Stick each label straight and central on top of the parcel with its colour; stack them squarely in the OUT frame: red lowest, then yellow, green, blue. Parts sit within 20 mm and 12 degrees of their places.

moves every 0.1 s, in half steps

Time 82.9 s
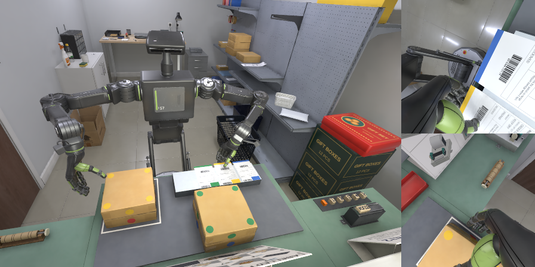C534 R408650382567574495429562466079t515499625i521594626m504594626r487595622l473596607e347606452 L545684453462575446507444417032t515476625i521429625m504430625r487429622l472427609e595617522

L498492506i500511500m500512500r500513500l500512500
L498498506t500494500i500508500m500505500r500506500l500505500
L498500506t500497500i500505500m500504500r500503499l500504500
L498500506t500497499i500501500m500501500
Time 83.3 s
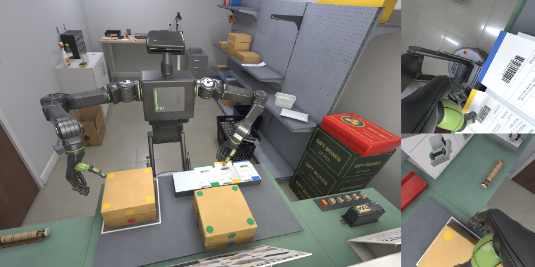C534 R408650382567574495429562466079t515499625i521594626m504594626r487595622l473596607e347606452 L545683454462575446507444417009t515465625i521441625m504440625r487441622l472438609e596617523

L498500506t500496499i500501500m500502500r500501500
L499500504t500500499i500501500
Lt500501500
Lt500497501i500505500m500505500r500505500l500505500
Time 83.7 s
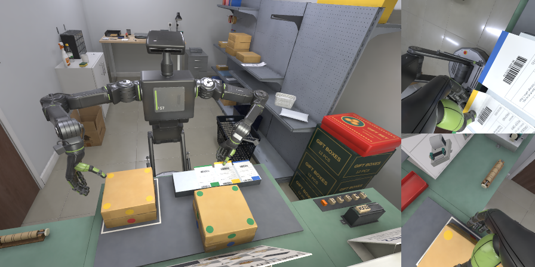C534 R408650382567574495429562466079t515499625i521594626m504594626r487595622l473596607e347606452 L545683454462575446507444417006t515462624i521442625m504442626r487442622l472440609e596616523

Lt500497501m500505500
Lt500495500i500506500m500506500r500506500l501506500
Li500502499m500501499r500506500l501506500
Lt500496498m500501499
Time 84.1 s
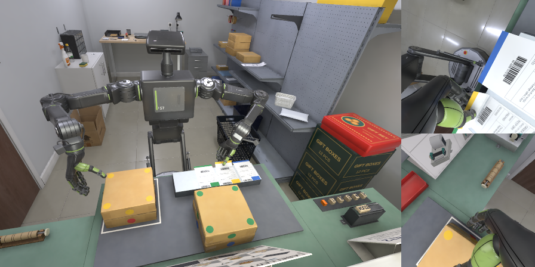C534 R408650382567574495429562466079t515499625i521594626m504594626r487595622l473596607e347606452 L545683454462575446507444417000t515461625i521447626m504447626r487448622l472446609e596616523

hold
hold
hold
hold
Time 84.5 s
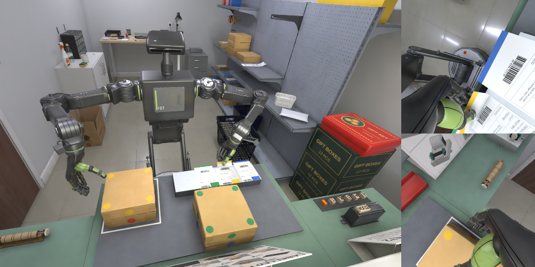C534 R408650382567574495429562466079t515499625i521594626m504594626r487595622l473596607e347606452 L545683454462575446507444417000t515461624i521447625m504447625r487450622l473449609e596616523

L502484497
L503470492
L504462488e501486491
L505460486t500498500
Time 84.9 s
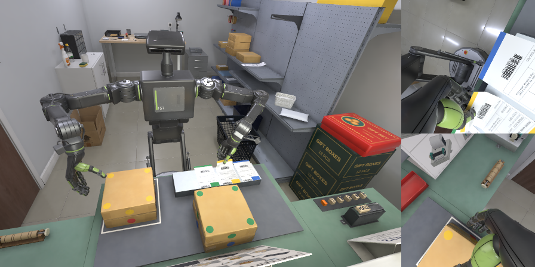C534 R408650382567574495429562466079t515499625i521594626m504594626r487595622l473596607e347606452 L545678452462575446507444417000t515460624i521446625m504447625r487451622l473449609e596615522

L507452480
L507444476i500503499
L507438469t500498499
L508440464t500497499i500502500r500501499
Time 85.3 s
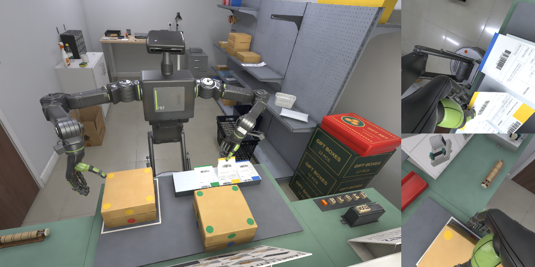C534 R408650382567574495429562466079t515499625i521594626m504594626r487595622l473596607e347606453 L547668446462575446507444417000t515459624i521446625m504447625r487451622l473449609e595613518

L508438464
L504440463
L483444466497500500500
L455454466496500499500
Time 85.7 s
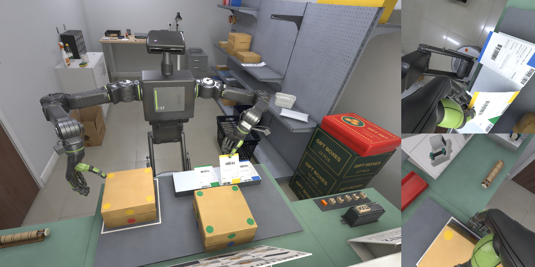C534 R408650382567574495429562466079t515499625i521594626m504594626r487595622l473596607e347606452 L548657439462575446507444417000t515459624i521446626m504447625r487452621l473449609e594612510

L426462465491500499500
L407464466488500496500
L397466466488500496500e472486422
L395464465488500496500e464482416
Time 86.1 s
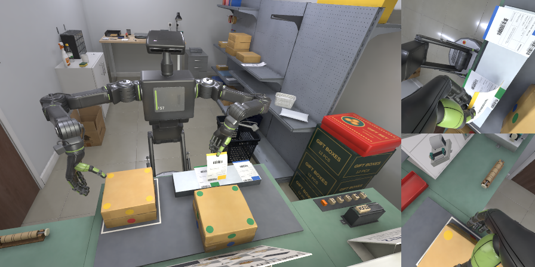C534 R408650382567574495429562466079t515499625i521594626m504594626r487595622l473596607e347606453 L528648430463572441506438422000t515459624i521446626m504447625r487452621l473449609e590611495

L397464466488500499500
L397464466488500499500
L397470466488500496500
L397470466487500498500
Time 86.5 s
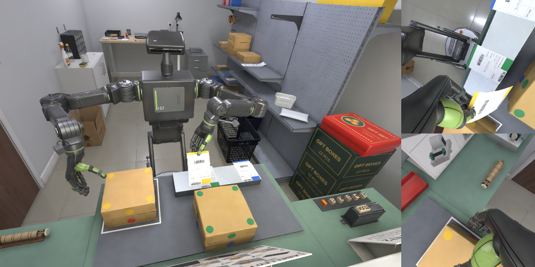C534 R408650382567574495429562466079t515499625i521594626m504594626r487595622l473596607e347606453 L506641422465567435504432427000t515459624i521446626m504447625r487452621l473449609e578607476

L397470466488500499500
L397470466488500499500
L397474466487502498500
L397478466487502498500
